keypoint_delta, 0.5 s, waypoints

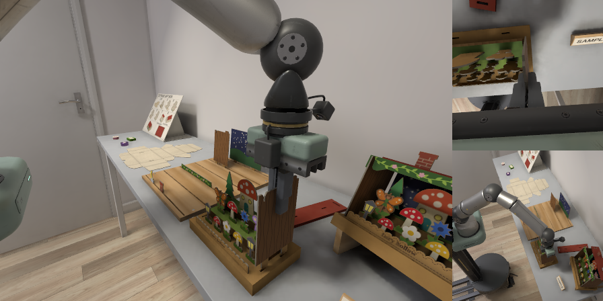R 84 185 295, 0 100 0, 60 0 -80, 2. Base. Camera 315, 0 30 95, 100 1 0

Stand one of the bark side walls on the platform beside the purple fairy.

R500515500502501497497501504 B499500500
